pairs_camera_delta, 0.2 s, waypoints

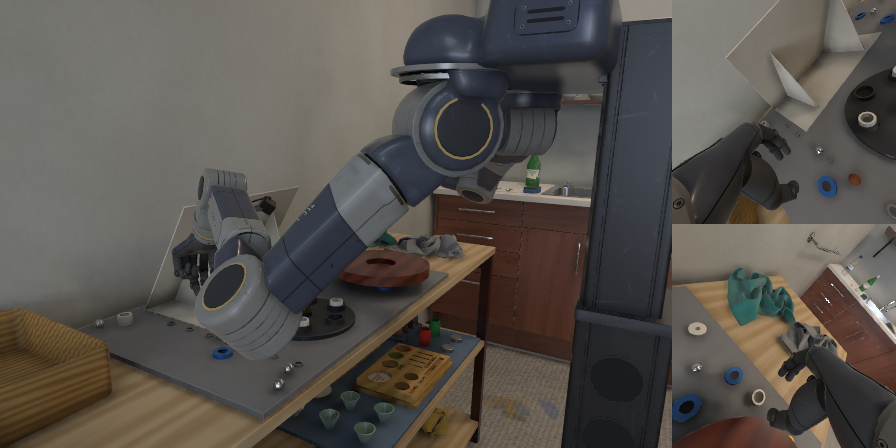R 139 19 1530, -2 99 12, 28 -11 95, 48, tips 15 16 124, 24 78 126, 7 78 126, -10 40 66, -21 39 59. L -244 128 932, -1 98 20, 62 16 -77, 38, tips 15 -20 124, 24 -73 125, 6 -73 125, -10 -40 66, -21 -39 60. Base. Camera 455, 1 -98 -20

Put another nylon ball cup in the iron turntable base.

R: position x=+2 y=-10 z=+38 rotation rx=+3.2 ry=+3.6 rz=+0.1 grip=-1 thumb thumb_x=+0 thumb_y=+0 thumb_z=+0 index index_x=+0 index_y=+0 index_z=+0 middle middle_x=+0 middle_y=-1 middle_z=+0 ring ring_x=+0 ring_y=+0 ring_z=+0 little little_x=+0 little_y=+0 little_z=+0 | L: position x=+0 y=+0 z=+0 thumb thumb_x=+0 thumb_y=+0 thumb_z=+0 index index_x=+0 index_y=+1 index_z=+0 middle middle_x=+0 middle_y=+0 middle_z=+0 ring ring_x=+0 ring_y=+0 ring_z=+0 little little_x=+1 little_y=+0 little_z=-1 | base forward=+0 left=+0 turn_left=+0.0
